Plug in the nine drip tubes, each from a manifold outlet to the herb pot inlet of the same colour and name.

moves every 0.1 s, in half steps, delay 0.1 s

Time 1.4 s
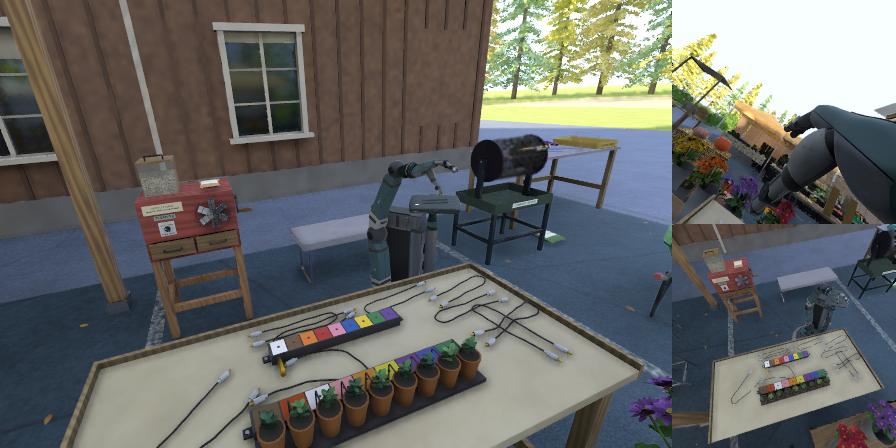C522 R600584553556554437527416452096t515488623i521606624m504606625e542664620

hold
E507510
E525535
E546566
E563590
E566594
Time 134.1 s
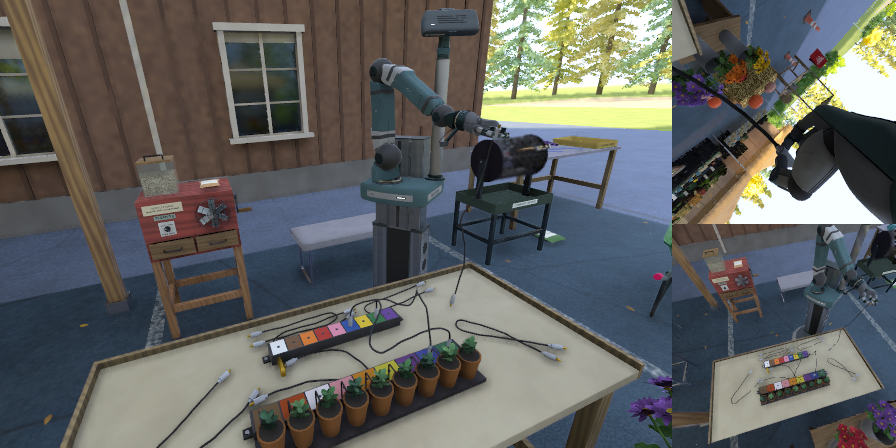C522 R617535499496506400599516497002t517534606i519556609m507545562e546485616

R503452496t501509495i503486490m500501499
R503466496t501507496i503487491
R500476498
R500488500m500500501
hold
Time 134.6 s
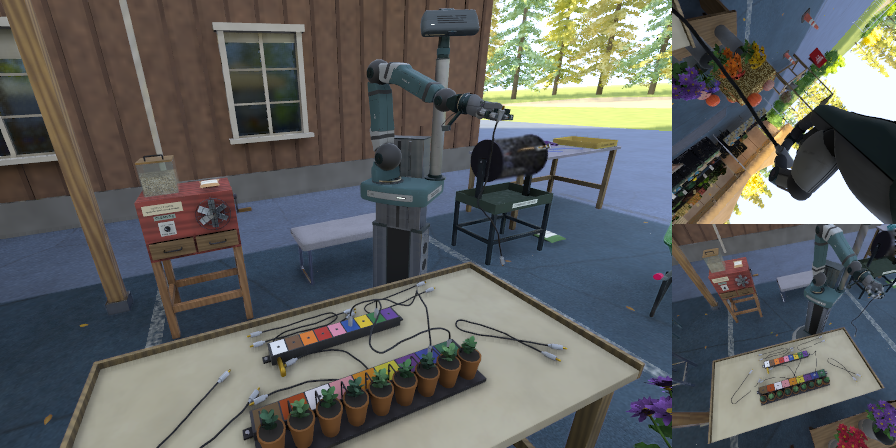C522 R617523498496506400599516497003t518534606i518556609m507546562e543485620

hold
hold
hold
hold
R500500500
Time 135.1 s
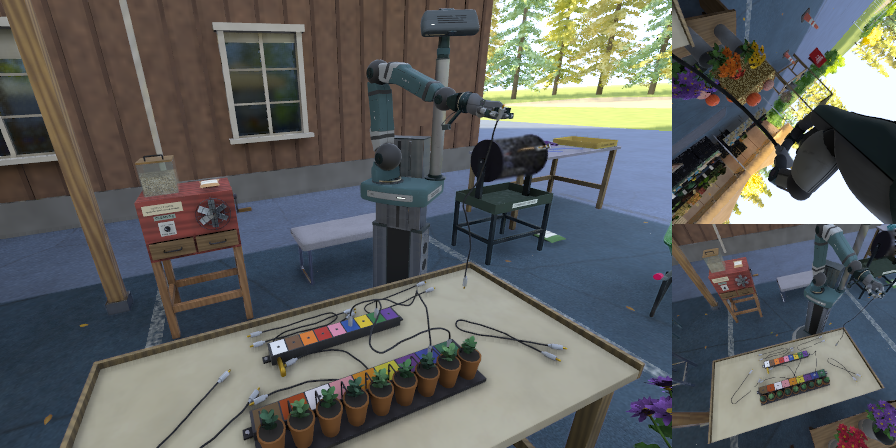C522 R618523498496505400599516497003t518533607i518556609m507546563e543485620

hold
hold
hold
hold
hold
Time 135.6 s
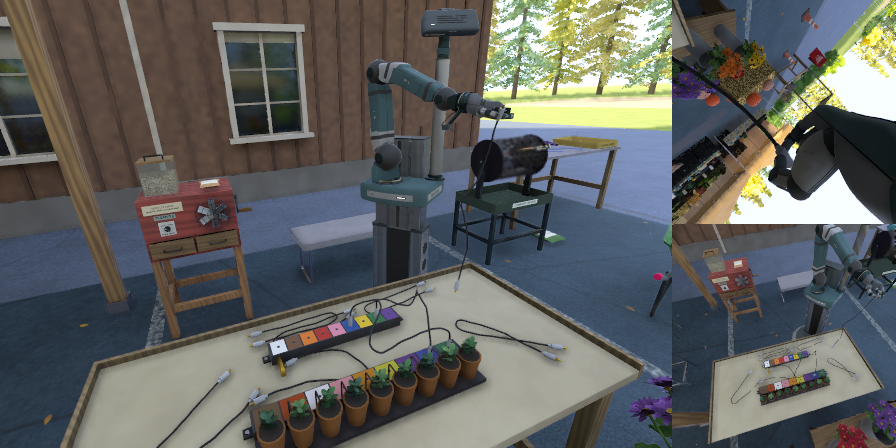C522 R618523498496505400599516497003t518533607i518556609m507546563e543485620

hold
hold
hold
hold
hold
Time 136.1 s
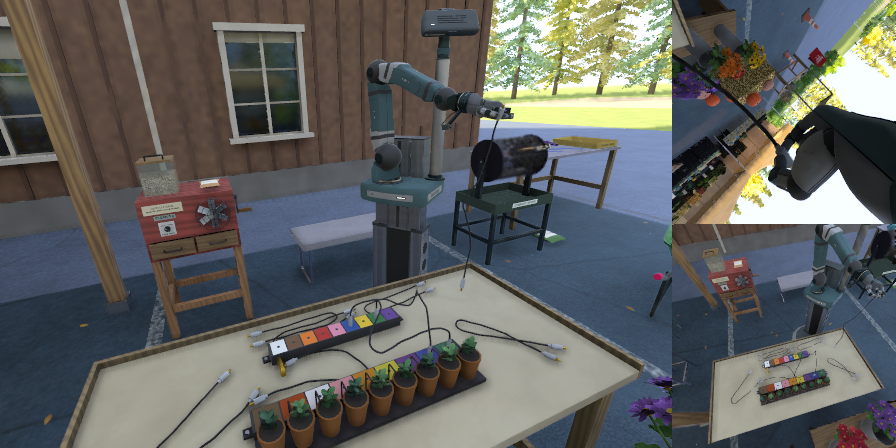C522 R618523498496505400599516497003t518533607i518556609m507546563e543485620

hold
hold
hold
hold
hold
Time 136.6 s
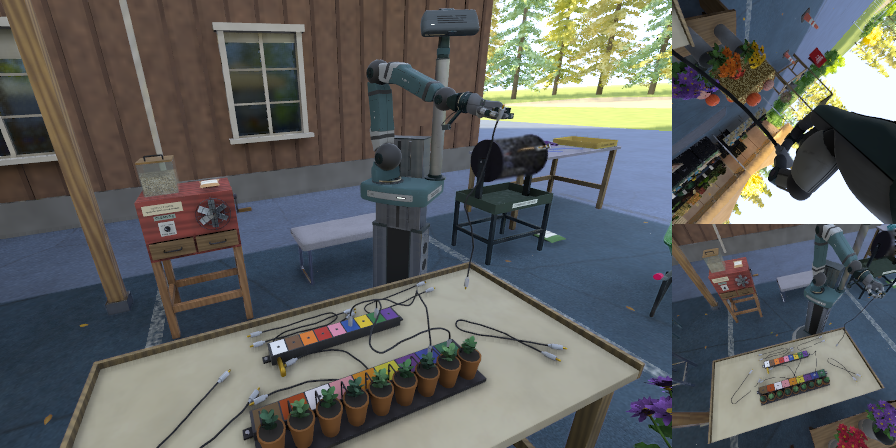C522 R618523498496505400599516497003t518533607i518556609m507546563e543485620

Rt499507496
hold
hold
hold
hold
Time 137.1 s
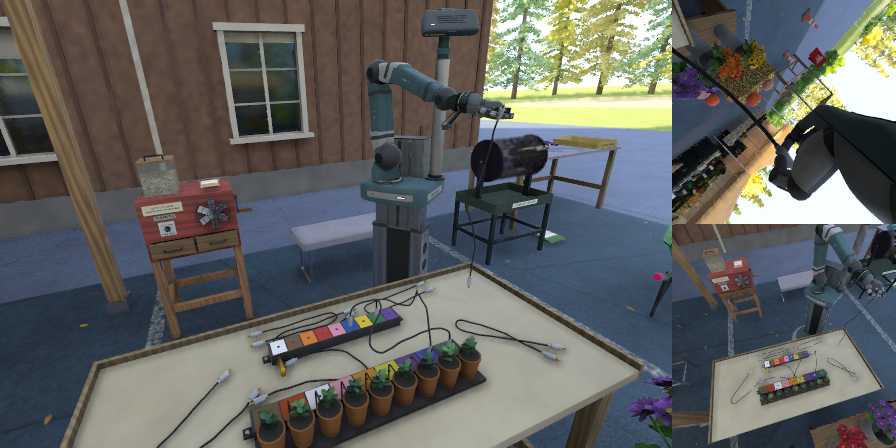C522 R618523498496505400599516497003t518533607i518556609m507546563e543485620

R499502496
R497504492500502500500
R497506490
R497506490500502500500
R495506489500502500500
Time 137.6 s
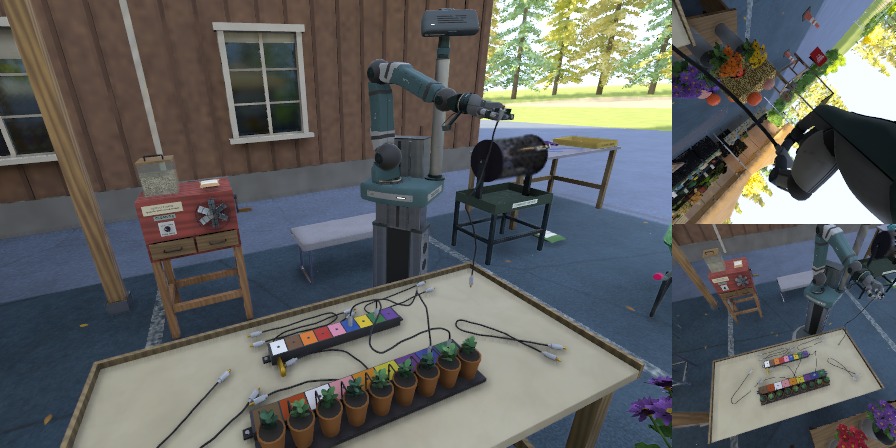C522 R617524496496505400599516497003t518533607i518556609m507546563e544485619

R495506489500502500500
R495506489500502500500
R495504489500502500500
R495504489
R497506490500502500500
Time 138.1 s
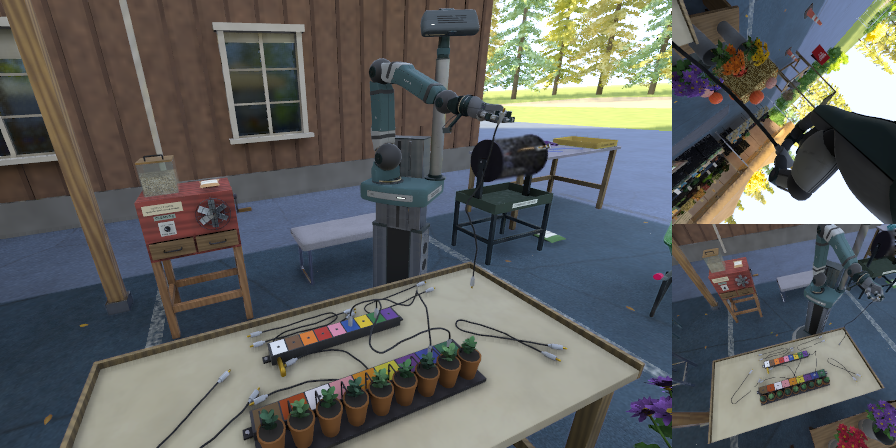C522 R616525493494505400599516495003t518533607i518556609m507546563e546485617

R497506490
R495510489500502500500
R492522485500504498500
R485538476503506494500
R473558458510512487500
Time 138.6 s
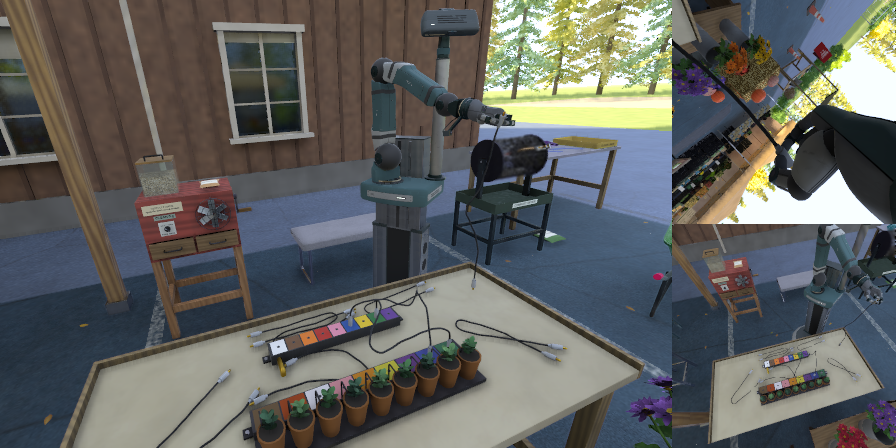C522 R615528490492505400598516493003t518533607i518556609m507546563e548484614

R459574442517518478500
R447584428523526463500
R438590421529530447500t499508496i503485490
R434592421535534436500t500511495i504484488
R436592423536534430500t500513493i504482486
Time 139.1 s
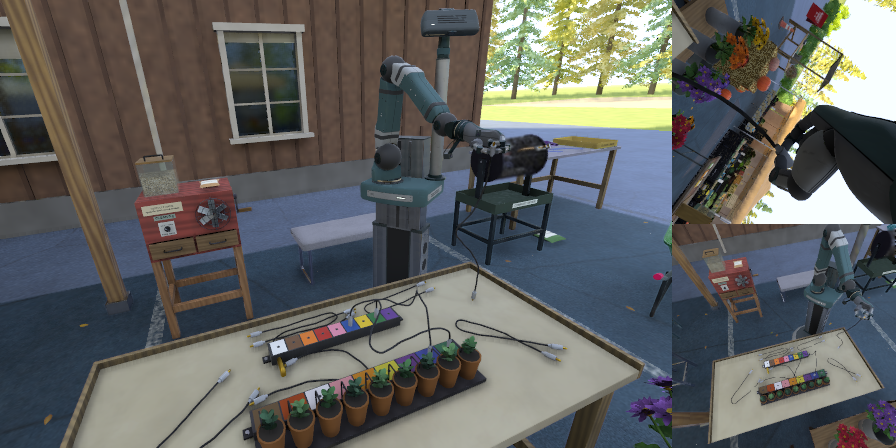C522 R604548475478526406597492476003t517533607i518556609m507546563e556484598

R439590429534536426500t501515491i504480484
R440588433532536424500t502517490i505479483
R438586437528536423500t502519489i505477481
R433588441526538423500
R429588446523540422500
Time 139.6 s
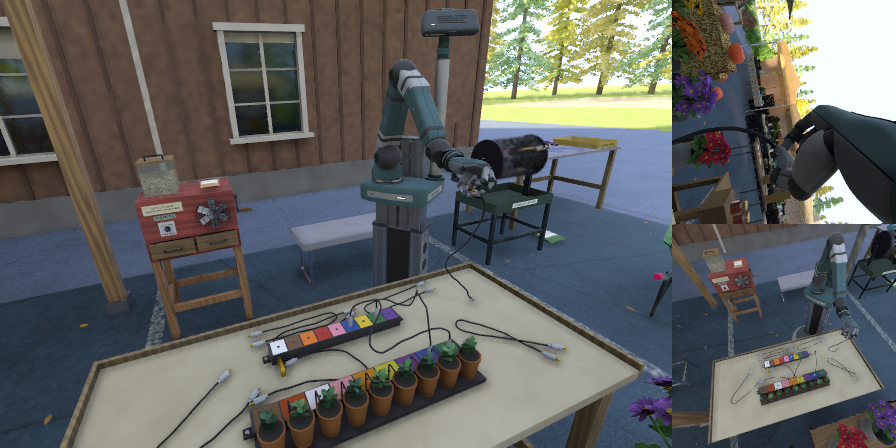C522 R589573458483566427562450440002t517534606i519555609m507546563e560490575

R422590451521540422500t503519489
R417590455517542422500
R415590458515542421500
R413590460513542421500
R413586460511542421500
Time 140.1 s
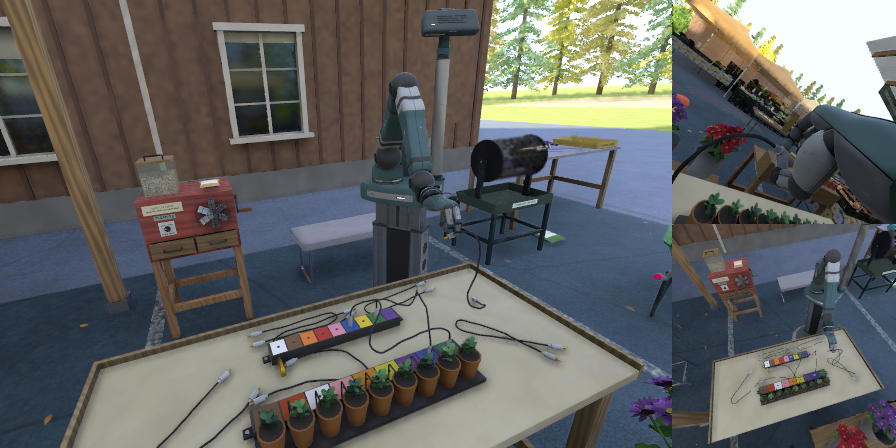C522 R571598446514580442495442419002t516534606i519555609m507546563e557503553

R415578460507544420500
R416566461504542422500
R420552463502542424500
R426540468501538430500
R437542473502532442500
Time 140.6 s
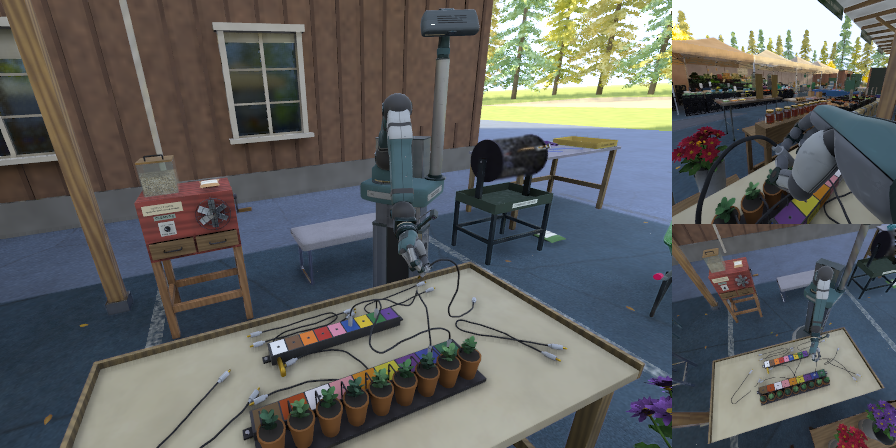C522 R551616435543563436434474430002t516534606i519555609m507546563e548519538

R452552481500524458500
R471572488499514474500
R485588494500508488500t503515492i505480484
R492600497t502511495i504483487m500500498
R495604495t502507497i503487490
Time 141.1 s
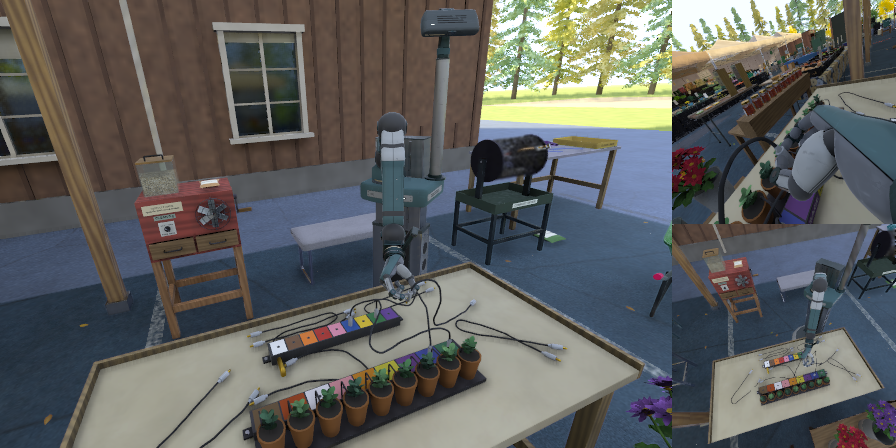C522 R542632430550547427417500444002t516534606i519555609m507546563e544533530

R498606482500500500500t501507497m500500499
R500604468t501508496i503486489m500500501
R502592458500498500500t501511495i504484488
R502576454t501513493i504482486
R501550462t502516491i504481484
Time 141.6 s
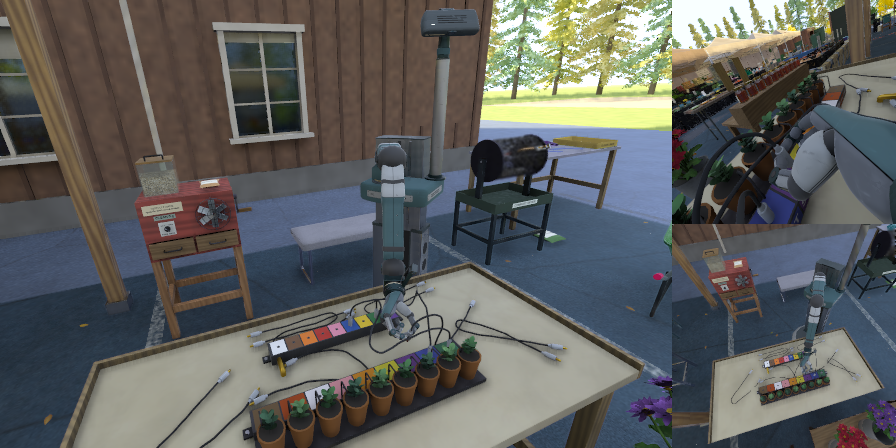C522 R542658424550547427417500444003t517533607i519556608m507546562e543560523

R499530474t502518490i505479482
R498512488t502520489i505478481
Rt503518489i504480487
Rt502514492i503484490m500500499
R498498500t501510495i502487493
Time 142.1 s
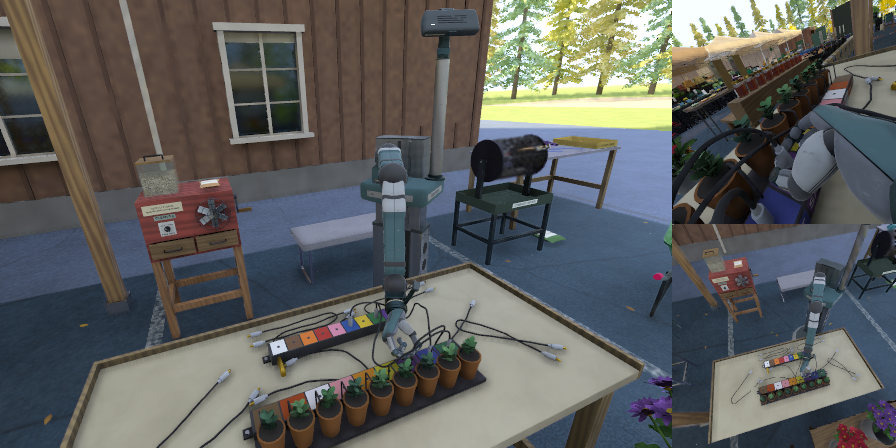C522 R543666418550547427418500443002t517533607i519555609m507546562e544571522

Rt501510495
Rm500500501
hold
hold
R502502498
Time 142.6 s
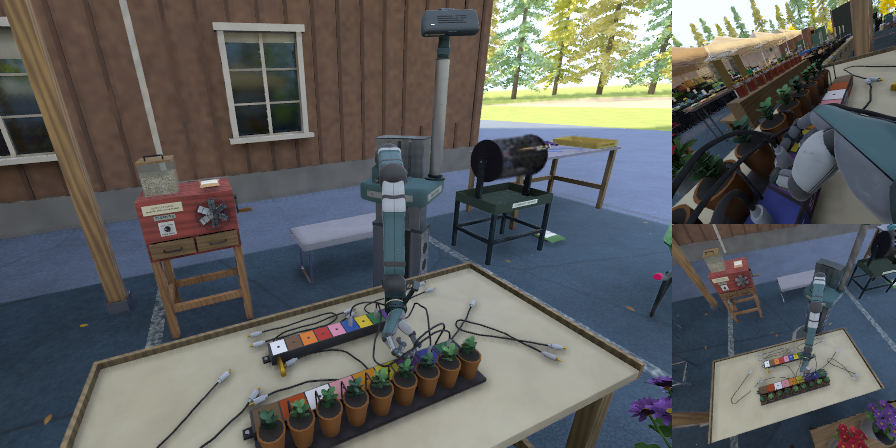C522 R542666418550547427418500443002t517533607i520556609m507546562e544571522

R502506498
R502510498
R500514502
R499510506
R497506510
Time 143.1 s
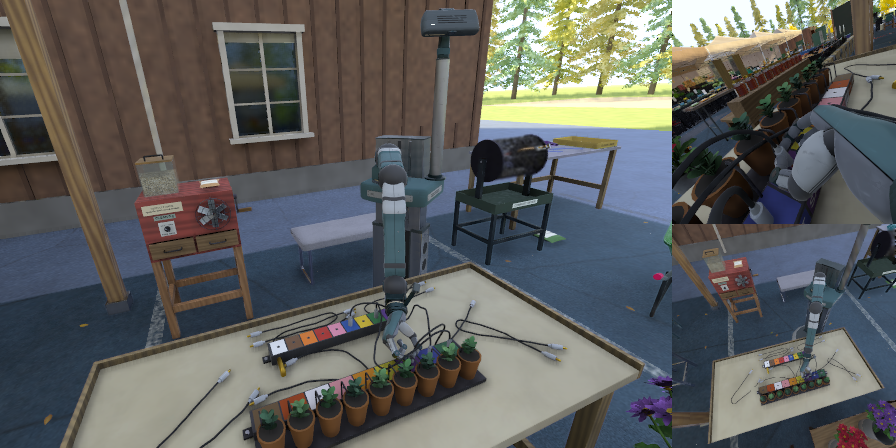C522 R543668418550547427418500443002t517533607i520556609m507546562e544573522

R494506513t502513493i501484490m500499500
R494506513t503515491i502482488
R495508507t503517490i503481487
R497510504t503520488i504478484
Rt503522486i505477482
